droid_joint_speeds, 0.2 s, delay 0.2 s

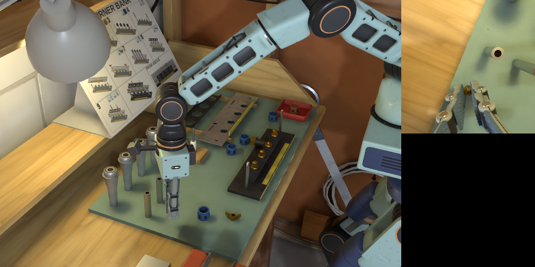R joints -56 55 -22 78 23 51 -9, 469 406 71, 1 0 -100, 61 -79 0, 12. Torso joints 377. Base. Camera 55 1199 835, 34 -78 -53, -91 -41 2

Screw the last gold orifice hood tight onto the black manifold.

[0.31, -0.57, 0.20, 0.89, -0.22, -0.41, -1.61, 1.00, 0.001, 0.000, 0.000, 0.00]
